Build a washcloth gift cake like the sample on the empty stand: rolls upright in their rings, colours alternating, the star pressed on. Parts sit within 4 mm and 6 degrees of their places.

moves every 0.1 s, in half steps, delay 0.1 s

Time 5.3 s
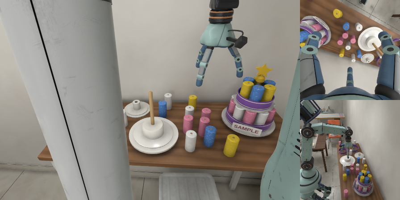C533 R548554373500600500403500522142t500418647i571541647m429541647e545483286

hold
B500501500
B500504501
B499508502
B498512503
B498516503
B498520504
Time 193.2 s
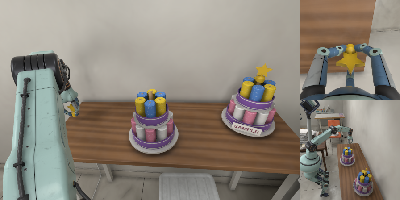C533 R393622422500600501422500563022t500482645i516511646m483510645e430535347

R591442467498498500500
R591444469
R591446469
R593448466
R594448466500498498500
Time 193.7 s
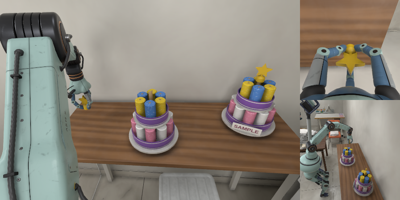C533 R417607414499600501421499562022t500482645i516511646m483510645e444513337

R593450468
R591450469
R591450469
R593448468498498499500
R593448468
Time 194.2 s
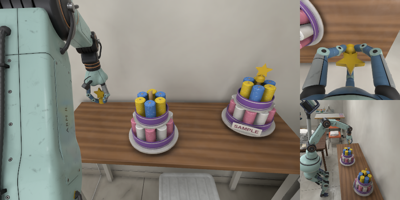C533 R442593405500600501421499561022t500482645i516511646m483510645e456499324

R593448468
R591450467
R593450466500498498500
R591450469
R591450469
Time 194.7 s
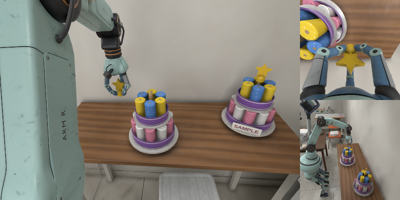C533 R468579396500600501420499560022t500482645i516511646m483510645e465492312

R591450469
R589452469500498500500
R583460471
R559488479
R532514490
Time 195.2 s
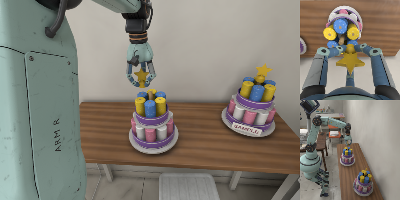C533 R492566387499600501419499559022t500482645i516511646m483510645e469488304

R514518497
hold
hold
hold
R502506500500494500500t500524486i470479476
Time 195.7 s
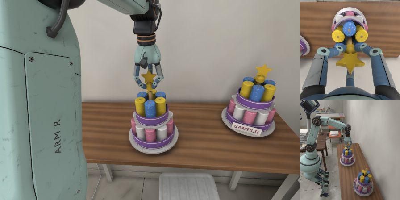C533 R496568385500600501419499559022t500482645i516511646m483510645e470488304

R502514500502490500500
R502518500
R500516500502498500500
R500516500
R500516500
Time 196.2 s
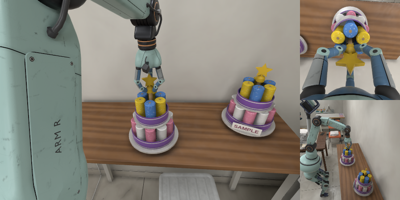C533 R497572385500600502417499555022t500482645i516510646m484510645e470488304

R500516500
R500518500
R500518500
R500518500
R500518500
